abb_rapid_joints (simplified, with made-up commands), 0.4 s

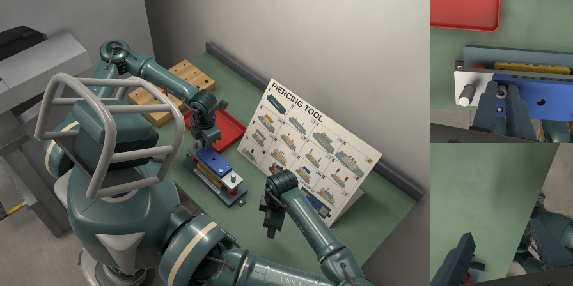R joints 109 71 -108 139 -86 86 -47, 301 -250 153, 1 -1 -100, -92 -40 0, 66. L joints 100 31 -104 113 -86 79 -114, 391 86 131, 1 0 -100, -26 -97 0, 12. Torso joints 425. Base. Camera -148 -455 1160, 44 41 -80, 66 -75 -2
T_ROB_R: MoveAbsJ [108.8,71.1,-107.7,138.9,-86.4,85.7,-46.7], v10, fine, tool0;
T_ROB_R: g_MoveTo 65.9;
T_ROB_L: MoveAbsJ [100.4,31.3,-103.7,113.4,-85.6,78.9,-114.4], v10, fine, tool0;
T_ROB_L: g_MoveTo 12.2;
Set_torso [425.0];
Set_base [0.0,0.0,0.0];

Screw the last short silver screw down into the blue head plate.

T_ROB_R: MoveAbsJ [108.9,71.2,-107.7,138.9,-86.2,85.8,-46.7], v10, fine, tool0;
T_ROB_L: MoveAbsJ [99.6,31.6,-102.6,113.7,-86.3,79.7,-162.6], v20, fine, tool0;
T_ROB_L: g_MoveTo 23.2;
Set_base [0.2,-0.1,0.0];
